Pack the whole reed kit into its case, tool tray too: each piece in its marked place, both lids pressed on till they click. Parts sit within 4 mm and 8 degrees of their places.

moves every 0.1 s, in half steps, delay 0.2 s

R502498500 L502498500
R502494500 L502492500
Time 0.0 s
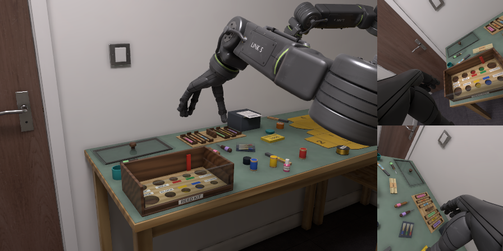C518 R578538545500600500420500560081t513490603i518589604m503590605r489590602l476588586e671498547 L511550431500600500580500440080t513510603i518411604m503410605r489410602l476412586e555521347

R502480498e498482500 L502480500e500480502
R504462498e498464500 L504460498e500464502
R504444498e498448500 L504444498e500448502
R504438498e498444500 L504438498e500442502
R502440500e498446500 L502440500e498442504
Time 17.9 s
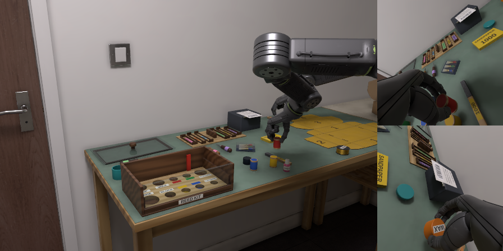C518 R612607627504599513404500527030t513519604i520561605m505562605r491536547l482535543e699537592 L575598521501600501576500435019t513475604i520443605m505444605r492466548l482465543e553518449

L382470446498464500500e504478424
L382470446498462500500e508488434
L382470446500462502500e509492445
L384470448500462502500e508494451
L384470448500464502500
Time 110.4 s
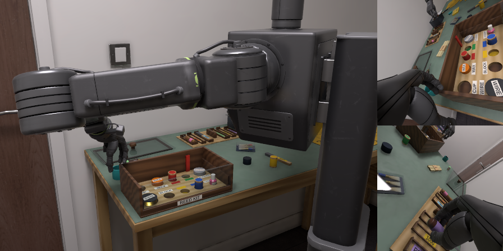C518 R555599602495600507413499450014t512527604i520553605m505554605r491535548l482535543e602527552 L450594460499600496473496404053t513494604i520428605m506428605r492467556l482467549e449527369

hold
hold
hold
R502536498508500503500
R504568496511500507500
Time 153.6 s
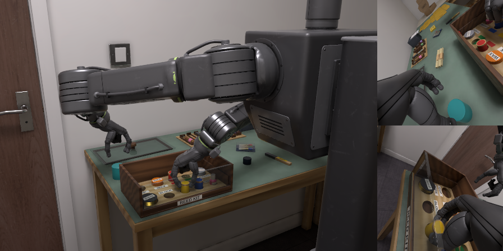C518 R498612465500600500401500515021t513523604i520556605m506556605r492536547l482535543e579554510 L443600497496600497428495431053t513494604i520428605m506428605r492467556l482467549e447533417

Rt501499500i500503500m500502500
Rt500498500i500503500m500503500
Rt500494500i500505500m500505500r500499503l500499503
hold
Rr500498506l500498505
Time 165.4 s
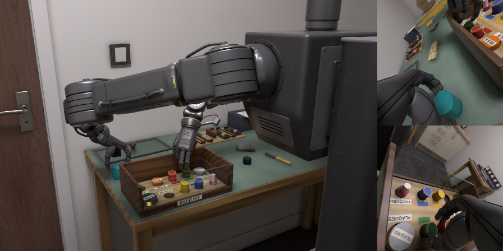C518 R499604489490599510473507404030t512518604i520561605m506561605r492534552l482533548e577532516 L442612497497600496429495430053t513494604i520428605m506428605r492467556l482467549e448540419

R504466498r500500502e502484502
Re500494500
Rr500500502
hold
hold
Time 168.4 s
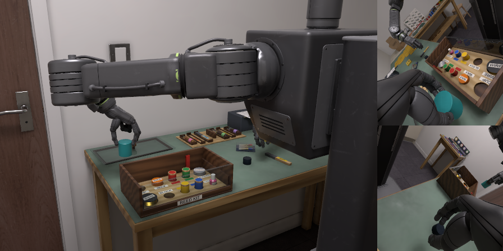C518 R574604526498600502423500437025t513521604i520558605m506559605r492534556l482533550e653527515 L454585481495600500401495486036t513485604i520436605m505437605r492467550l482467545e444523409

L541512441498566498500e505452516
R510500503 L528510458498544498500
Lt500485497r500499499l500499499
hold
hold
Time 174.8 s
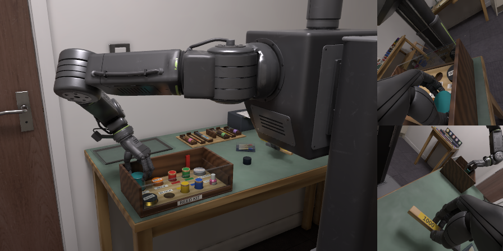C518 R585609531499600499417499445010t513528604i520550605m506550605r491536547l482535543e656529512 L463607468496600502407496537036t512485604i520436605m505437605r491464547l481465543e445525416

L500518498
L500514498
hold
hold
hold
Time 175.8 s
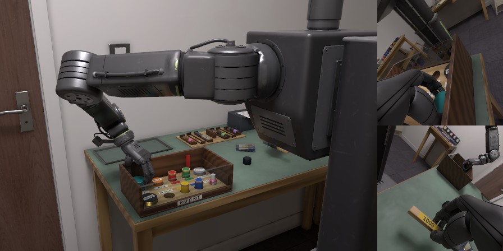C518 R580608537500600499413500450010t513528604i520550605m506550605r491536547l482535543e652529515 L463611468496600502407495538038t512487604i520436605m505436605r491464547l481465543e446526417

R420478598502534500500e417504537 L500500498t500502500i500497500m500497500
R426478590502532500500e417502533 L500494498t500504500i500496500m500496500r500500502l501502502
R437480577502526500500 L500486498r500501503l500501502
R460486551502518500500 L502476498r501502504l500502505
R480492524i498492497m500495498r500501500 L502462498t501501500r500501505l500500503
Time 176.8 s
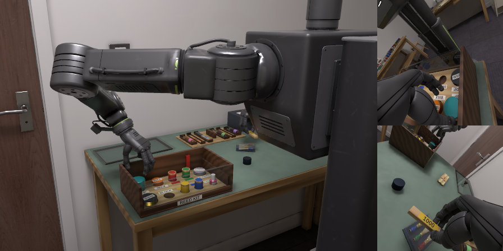C518 R562603560501600500403501474010t513528604i519550605m506550605r491536547l482536543e633529523 L463598468496600502407495538048t513491604i520430605m505431605r492466554l482467548e445520413

Le500496500
R500498498 Ll501500501
hold
hold
hold
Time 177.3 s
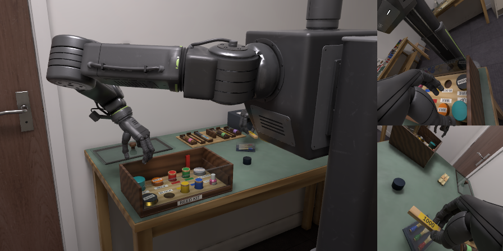C518 R562603560501600500403501474010t513528604i519550605m506550605r491536547l482536543e633529523 L463592468496600502407495537048t513491604i520430605m505431605r491466556l482467549e445517412

Ll500501501 B502497502
B507489508
B514478517
B521467526
B528458534
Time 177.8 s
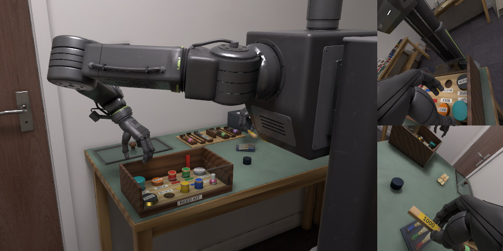C518 R560603563501600500404501472010t513528604i519550605m506550605r491536547l482536543e633529529 L463592469496600502407496535048t513491604i520430605m505431605r491466556l482467550e447517414

B533451539
B535447542
B536446543
B535448542
B532453538
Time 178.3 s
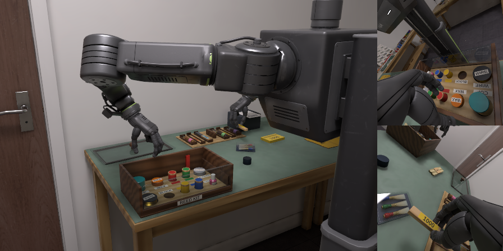C518 R552604588501600500409501459010t513528604i519550605m506550605r491536547l482536543e628529563 L469592482496600501403496522048t513491604i520430605m505431605r491466556l482468550e461517423

B527459532
B521468525
B513479517
B506491508
hold
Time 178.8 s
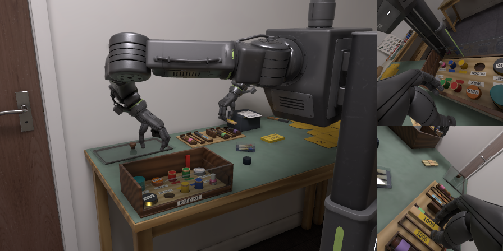C518 R543604606501600500414500449010t513528604i519550605m506550605r491536547l482536543e622529589 L473592491495600500401495511048t513491604i520430605m505431605r491466556l482468550e470517431

hold
hold
hold
hold
hold
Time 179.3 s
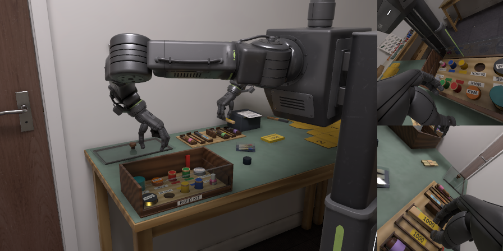C518 R543603605501600500414501449010t513528604i519550605m506550605r491536547l482536543e622529589 L472592490496600501401496511048t513491604i520430605m505431605r491466556l482468550e470517431

hold
hold
R503516492500504500500
R505536490498508500500
R505544490
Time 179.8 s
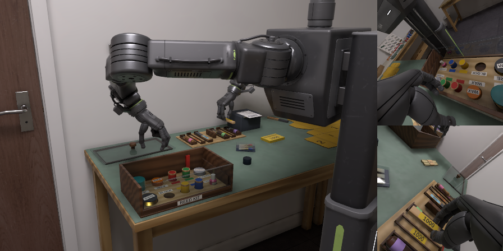C518 R543604606501600500414501450010t512528604i519550605m506550605r491536547l482536543e622529589 L472592490496600501401496511048t513491604i520430605m505431605r491466556l482468550e470517431

R504540494
R502524498500502502500
hold
hold
hold
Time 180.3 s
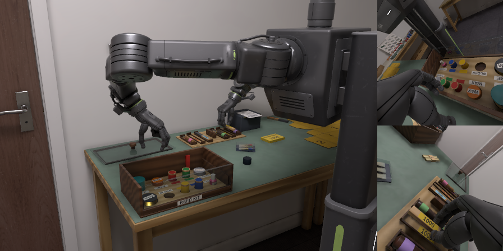C518 R543611605500600499412500453010t513528604i519550605m506550605r491536547l482536543e621534589 L472592491496600501401496511048t513491604i520430605m505431605r491466556l482468550e470517431

R502506498508500503500
R502516500513500507500
R504524498513500507500
R504526496
R504522496i499493498m499495498
R502518496
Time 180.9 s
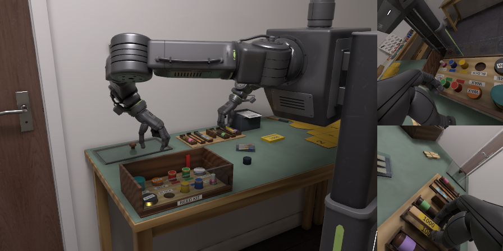C518 R543614605497600505412500453010t512528604i519550605m506550605r491536547l482536543e623535588 L472592491496600501401496511048t513491604i520430605m505431605r491466556l482468550e470517431

R500512496
R496504496
R498500498
R502498500
hold
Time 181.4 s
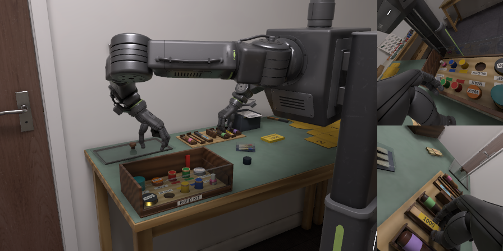C518 R543617604497600505412500453010t512528604i520550605m505550605r491536547l482536543e622537588 L472592491496600501401496511048t513491604i520430605m505431605r491466556l482468550e470517431

hold
hold
hold
Rt501507498i500496499m500497499 L523496508500494500500t500498500
R502498496t501500500i500499500m500499500 L549494518500486500500t500493500i500503500m500503500r500500499l500500499
Rt500499500i500501500m500501500 L582494531500476498500t500498500i500502500m500502500r501500500l501500500
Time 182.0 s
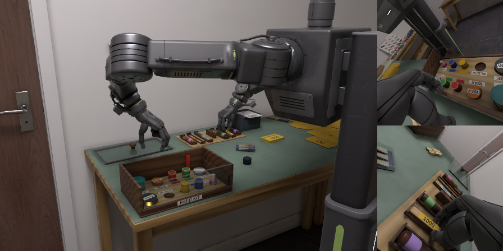C518 R543617605497600506412500453010t512528604i520550605m505550605r491536547l482536543e622537588 L472592491496600501401496511048t513491604i520430605m505431605r491466556l482468550e470517431

Rt500499500i499502500m500502500 L603496539500468498500t500497500i500502500m500502500r500500499e500498504
R502500498t500498500i500503500m500503500 L617498542500464498500t500491499i500505499m500505499r500500498l500499499e499496510
Rt500498500i500503500m500503500 L621498544500462498500t499500500i500501500m500501500r499500500l500499500e498490518
R500494498t500497500i500504500m500503500r500499501l500499501 L621500544502462496500t500502500r500500501e499490530
R500488498r500500503l500500502e496488502 L621500546502462496500l500500501
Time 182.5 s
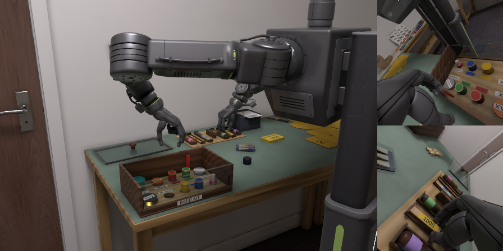C518 R543617605497600506412500453015t512525604i520553606m506553605r491536547l482536543e622537588 L491592498496600499400496491036t513483604i520435605m505435605r492466554l482467549e470516432

R500476500m500502500r500499504l500499503 L621500546502462496500
R500466500t500499500l501498505 L623500544502464498500
R502454498r500498505 L623504544502464498500e502498568
R502446498l500500502 L621512544502464498500e505506579
R502458498l500500501 L619524544502464496500e509528585
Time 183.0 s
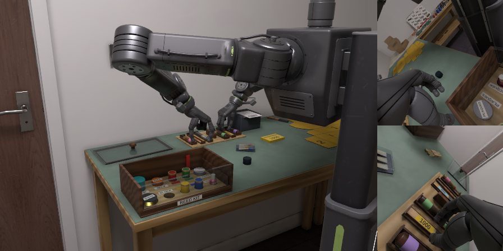C518 R543614605497600506412500453021t512523604i520556606m506556605r491535551l482533547e623533589 L516592508497600498406497465041t513487604i520434605m505434605r492466556l482467550e470512444

R500476498r500500502l500500501 L615536544504464496500e514544592
Rl501499502e498498500 L615544542504466496500e519566590
L613546540504466496500
L605544537504468496500
L589538534504472496500
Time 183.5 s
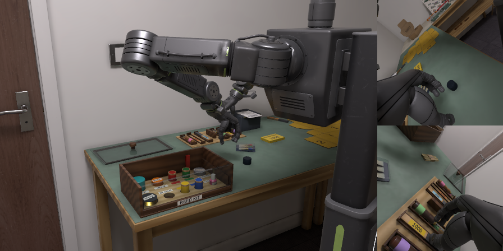C518 R543607605497600506412500453021t512523604i520556606m506556605r491534555l482533550e625530589 L540599517498600498418497442041t513487604i520434605m505434605r492466556l482467550e474522463

L558524523504480498500
hold
hold
L502500498
hold
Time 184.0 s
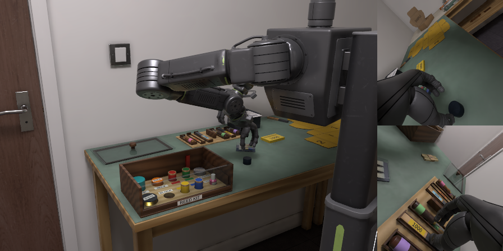C518 R543607605497600506412500453021t512523604i520556606m506556605r491534556l482533550e625530589 L554605523500600499428499430041t513487604i520434605m505434605r492466556l482467550e478537469

hold
L500520502
L498538506502500500500
L498550506
L498548502
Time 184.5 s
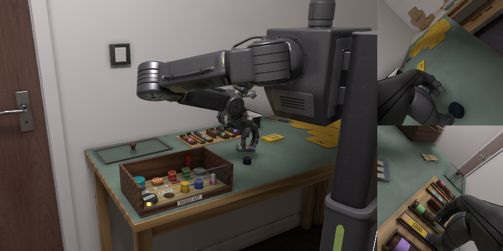C518 R543607605497600506412500453021t512523604i520556606m506556605r491534556l482533550e625530589 L555607523500600500428500430041t513487604i520434605m505434605r492466556l482467550e478539469

L500544498
L500538496
L500524498
hold
L500502498
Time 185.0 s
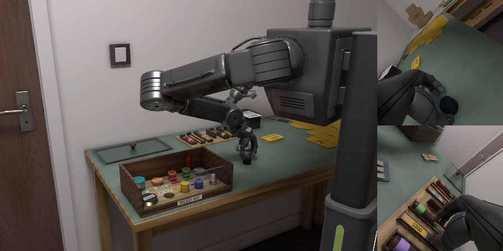C518 R543607605497600506412500453021t512523604i520556606m506556605r491534556l482533550e625530589 L554616524500600500428500430041t513487604i520434605m505434605r492466556l482467550e480545469

hold
hold
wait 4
R508474503500508500500t500498500i500502500m500502500 L498500496t500494500i500506500m500505500
R519450512500520500500 Lt500489500i500511500m500511500
R540436527500544500500 Lt500496500i500502500m500501500
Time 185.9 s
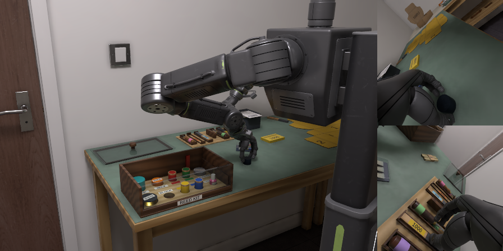C518 R544607605497600505411500453022t512522604i520557606m506557605r491534556l482533550e625530589 L554617524500600500428500430039t513487604i520435605m505435605r492466556l482467550e480545469

R561440539498564500500e571444494 L502500498t500491498i500503499m500503499r500500498l500500499e498498500
R572456548498580500500e577452488 L502500498t500499500i500502500m500501500r500500499l500501500e500496504
R578474553498586500500e576470484 L502498498t500494499i500506499m500505499l500500499e500496504
R578490553498586500500e572494482 L500490498t501490498i499508499m500507499r500500498l501500498e498490504
R578496555498588500500e566506479 L498482498t501486496i499508498m500507498e496486502
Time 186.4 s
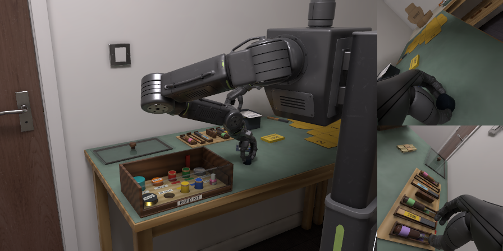C518 R556596614500600506400500497025t512521604i520558606m506558605r491534556l482533550e640520588 L554617524500600501428500430026t513480604i520441605m505441605r492466555l482467550e480545469

R576496555498588502500 L498474498r500500498l501500498e494480501
R578496557498588502500 L500470496t502485496i499508498m500507498r500500498l500500498e494480501
R578496557498588502500 L502458496r500500498e492470503
R578498557500588500500 L500450498r500500498l500500498
R578498557500588500500 L500460498
